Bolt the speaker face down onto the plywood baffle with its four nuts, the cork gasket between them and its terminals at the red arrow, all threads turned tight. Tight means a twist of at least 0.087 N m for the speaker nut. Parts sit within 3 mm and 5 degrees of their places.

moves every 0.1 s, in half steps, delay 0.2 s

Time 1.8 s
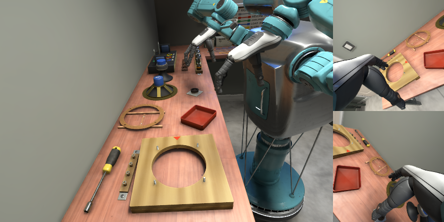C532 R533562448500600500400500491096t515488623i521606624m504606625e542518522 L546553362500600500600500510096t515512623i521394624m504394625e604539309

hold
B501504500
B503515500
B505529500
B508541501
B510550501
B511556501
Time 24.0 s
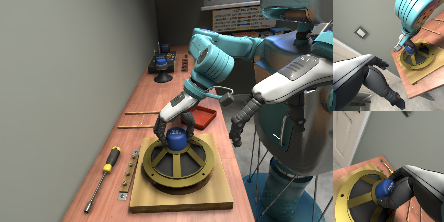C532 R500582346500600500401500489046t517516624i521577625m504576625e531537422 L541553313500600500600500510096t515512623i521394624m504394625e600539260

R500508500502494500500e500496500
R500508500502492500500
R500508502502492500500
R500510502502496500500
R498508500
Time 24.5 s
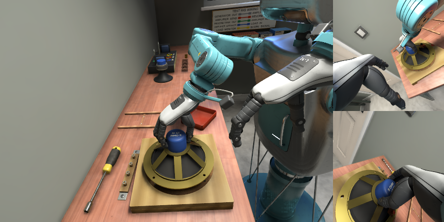C532 R500584346500600501401501485046t516516624i521577625m504577625e531537422 L541554313500600500600500510096t515512623i521394624m504394625e600539260

R500508500
R500508500
R500510500
R502510500
R500508500
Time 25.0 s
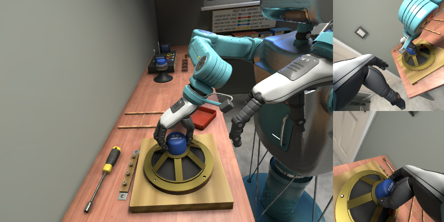C532 R500587346500600502401501483046t516516624i521577625m504577625e531539423 L541553313500600500600500510096t515512623i521394624m504394625e600539260

R500508500
R500508500
R500506500t501542486
R500506500
hold
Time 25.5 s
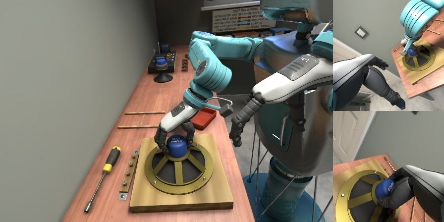C532 R500590346500600502401501483046t516516624i521577625m504577625e530540423 L541553313500600500600500510096t515512623i521394624m504394625e600539260

hold
R508506501
R516506501
R526506500
R532504500t500541486m501483495
R532504500
R524506498
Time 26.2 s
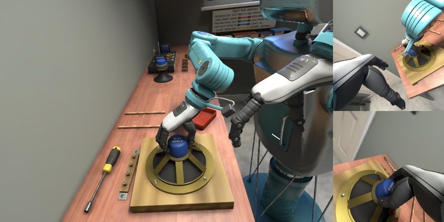C532 R502590346500600502401500484046t516516624i521578625m504577625e530540423 L541554313500600500600500510096t515512623i521394624m504394625e600539260

hold
R510504499
hold
hold
hold
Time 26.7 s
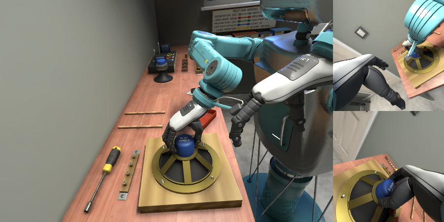C532 R506590346500600502401500484046t515516624i521578625m504577625e530539423 L541553313500600500600500510096t515512623i521394624m504394625e600539260

hold
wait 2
R498504500
R494502502
hold
hold
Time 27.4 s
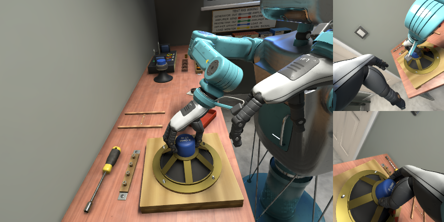C532 R506590346500600502401500484046t515516624i521578625m504577625e530539423 L541553313500600500600500510096t515512623i521394624m504394625e600539260

hold
hold
R500498500
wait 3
R500498500
hold
hold
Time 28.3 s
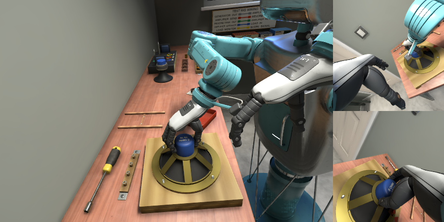C532 R505590346500600502401501483046t515516624i521578625m504577625e530539423 L541553313500600500600500510096t515512623i521394624m504394625e600539260

hold
R500500500t501530493i499480496m501488497
R500502500t500509499i500494499m500496499
Rt500499500i500501500m500501500
R500502502t500499500i500502500
Rt500499500i500502500m500502500
Rt500499500i500502500m500502500
R500502500t500494499i500506500m500506500
Rt500489499i500511500m500511500
Rt500487500i500514500m501515500
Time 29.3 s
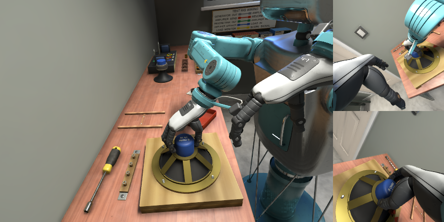C532 R505590347500600502401501483053t515513625i521581625m503580625e530540423 L541553313500600500600500510096t515512623i521394624m504394625e600539260

Rm501510500
Ri500504500
Rt500499500i500499500
hold
Ri500499500
hold
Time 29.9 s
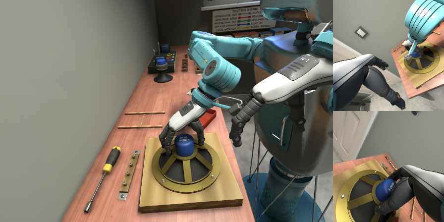C532 R505590347500600502401501483081t515499624i521594626m504595626e530540423 L541553313500600500600500510096t515512623i521394624m504394625e600539260

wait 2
R500498500
R500494500
R500478500
R500458500
R500430502
R501412510500498500500
R505416540500492500500e501450544 Le500500500
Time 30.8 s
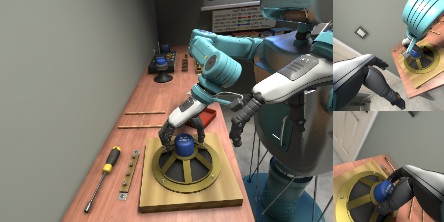C532 R505585346500600502401501483081t515499624i521594626m504595626e531538423 L541553313500600500600500510096t515512623i521394624m504394625e600539260

R508434574500484500500e490452585
R511458597500480500500e483470616
R512478607500476500500e484488628
R512488611500476498500
R513488613500476498500
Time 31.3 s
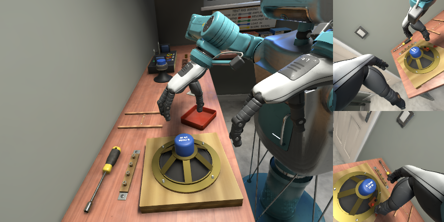C532 R507567360500600502403500474081t515499624i521594626m504595626e530527439 L541553313500600500600500510096t515512623i521394624m504394625e600539260

R515486615500476498500
R515488615500476498500
R513488613500476498500
R510488612500476498500e541526619
R512488607500478498500
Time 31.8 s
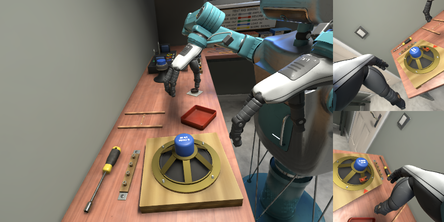C532 R510563389499600501412500453081t515499624i521594626m504595626e530530473 L541553313500600500600500510096t515512623i521394624m504394625e600539260

R511488595500480500500
R507492572500484500500
R504496548500490498500
R502498524502496498500
hold
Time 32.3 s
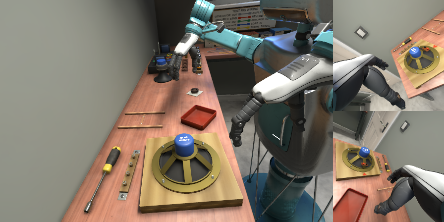C532 R513560415499600499422499438081t515499624i521594626m504595626e541538498 L541553313500600500600500510096t515512623i521394624m504394625e600539260

hold
hold
hold
Lm500502500
Li498500500m500519499
Li496500500m500544485
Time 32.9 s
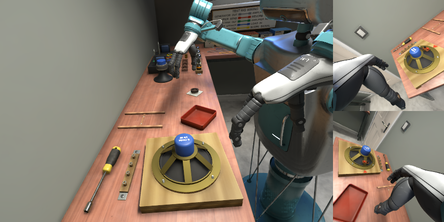C532 R514560418500600500423500436081t515499624i521594626m504595626e543539501 L541553313500600500600500510096t515512623i521394624m504394625e600539260

Li495500500m501555462
Lm502541456
Li498500500m502517469
hold
Lm500501494
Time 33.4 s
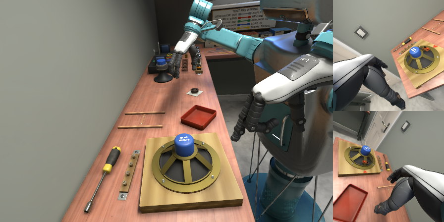C532 R514560418500600500423500436081t515499624i521594626m504595626e543539501 L541553313500600500600500510072t515512623i516396624m505455585e600539260

Li500501500m500500496
L490504503t500494501i500506501m500500497
L476510506500498500500t500489501i500511501
L453518512500494500500t500488501i500514498
L431526517500490500500t500489499i499514492
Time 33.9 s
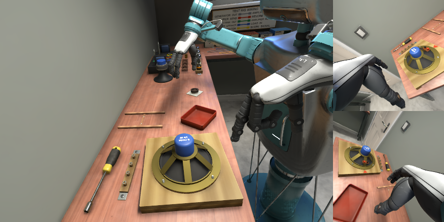C532 R514560418500600500423500436081t515499624i521594626m504595626e543539501 L540554313500600500599500510066t515509624i516399625m506456575e599539260

L415532522500490500500t500489493i500513485
L405536523500490500500t500487485i501511486
L401538524500488502500t500490484i501510491e436482527
L401538524500488502500t501491489i501510497e432482535
L404538525500488502500t501489495i501509499e431490537
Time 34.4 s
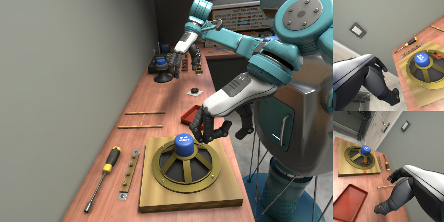C532 R514560418500600500423500436081t515499624i521594626m504595626e543539501 L520562318501600500598499518033t516488614i516422610m506456575e586535264

L402538525500488502500t501490498e431496539
L401540524500490502500t501489499i501505500e431498545
L403542523500490502500i501505500
L405546523500488502500t500500501i500501499
L407550523500488502500t500500498i501507497m500500498
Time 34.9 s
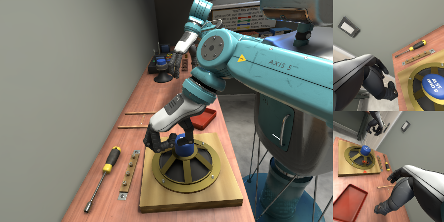C532 R514560418500600500423500436081t515499624i521594626m504595626e543539501 L495572325501600500596499528013t517473606i518434608m506456575e568532275

L409554521500488502500t500503500i500501500m500500499
L411556521500488502500t500498499
L417564518500488502500t501492498i501506498m500500499e446530560
L425574518500488502500t500498500i499499500m500500501e452534560
L441582515500492502500t500498499i500502499m500500501e462540549
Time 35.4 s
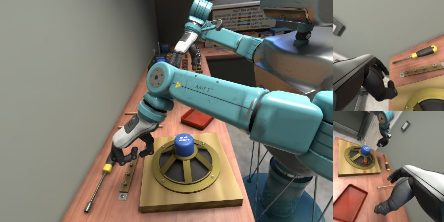C532 R514560418500600500423500436081t515499624i521594626m504595626e543539501 L471586330501600500592499538010t517472606i518437607m506456573e551537289

L461584509t500502502i499496502e473542534
L478574504t500501501
L490554501
L496532500500498502500
hold
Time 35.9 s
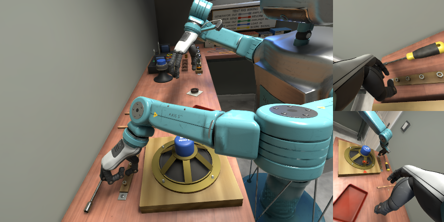C532 R514560418500600500423500436081t515499624i521594626m504595626e543538501 L460606333501600500591499542007t517469606i518437608m506456574e542547301

hold
hold
hold
L498512502
L498522506
L498528504
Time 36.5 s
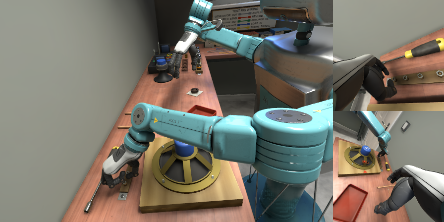C532 R514560418500600500423500436081t515499624i521594626m504595626e543538501 L459608333500600500590500543008t517469606i518437608m506456574e541549301

L500524502
L500516500
hold
hold
hold
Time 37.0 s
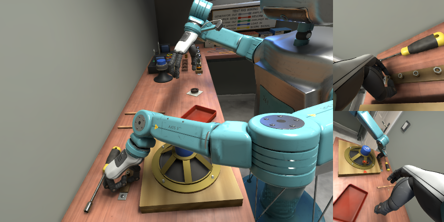C532 R514560418500600500423500436081t515499624i521594626m504595626e543538501 L459614334500600500590500543008t517469606i518437608m506456574e540552302

Lt500495500i500505500
hold
Li501505500
Li501505500
Li501505500
Lt500502500i500501499
Lt501500499i500501498m500500498
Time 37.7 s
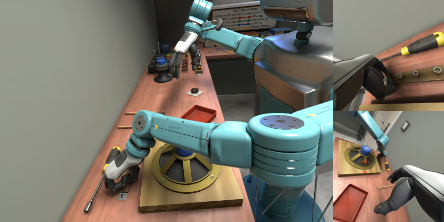C532 R514560418500600500423500436081t515499624i521594626m504595626e543538501 L459614334500600500590500543001t517465606i519442608m506456574e540553302

Lt501499498m500500497
L500492500t500497498i500503499m500500497
L500480500t500497499m500500497
L502462504t500498500m500500497
L509444507m500500497
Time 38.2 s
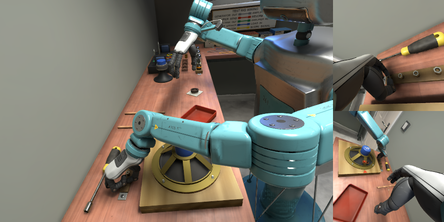C532 R514560418500600500423500436081t515499624i521594626m504595626e543538501 L459614334500600500590500543001t518465605i519443607m506456571e541552302

L522436520500502500500t500497499m500500497e508458495
L543442541i500503499
L561458558500502500500
L571480569500504500500
L576496570
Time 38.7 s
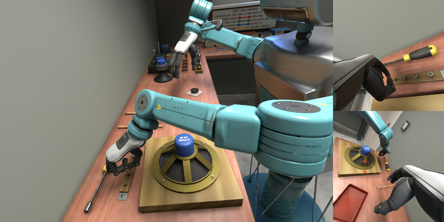C532 R514560418500600500423500436081t515499624i521594626m504595626e543538501 L464600338500600500591500542000t518465606i519444608m507456567e542544301

L576500572500502498500e497480516
L569504567500502498500
L556512556500504498500
L539520537
L522524520
